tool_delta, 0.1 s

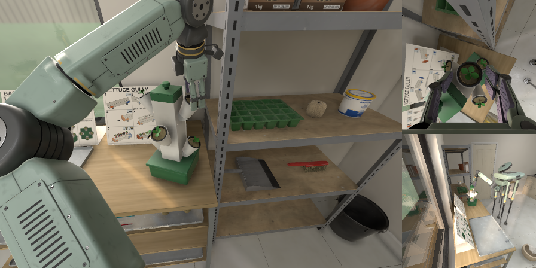R -25 205 485, -1 93 38, 39 35 -85, 68. Base. Head -18 36. Camera 1362, 0 59 81, 100 0 0

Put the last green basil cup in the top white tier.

R501501498500500500500 B500500500
